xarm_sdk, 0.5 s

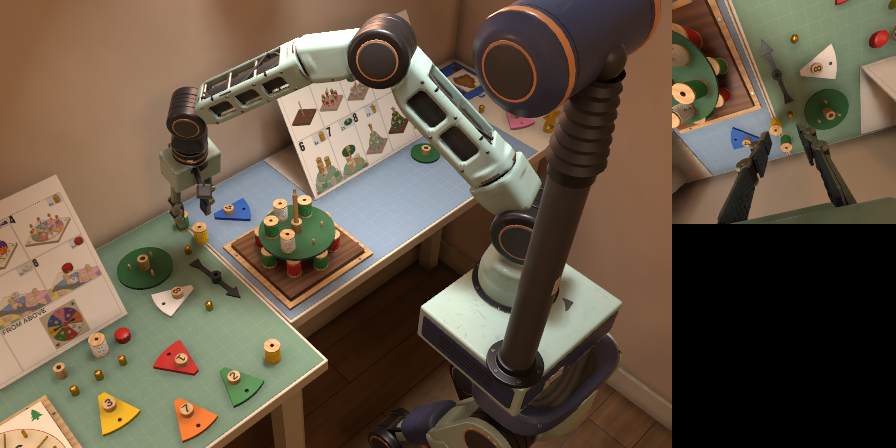R 579 314 130, 23 -1 -97, 2 100 -1, 46. Base. Camera -401 780 1125, 54 -46 -70, -65 -76 0
arm.set_servo_cartesian([579.4, 314.4, 129.8, -179.5, 13.0, 178.7])
arm.set_gripper_position(284)
base.move(0.0, 0.0, 0.0)

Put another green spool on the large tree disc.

arm.set_servo_cartesian([671.0, 302.4, 98.4, -179.9, 15.3, 185.2])
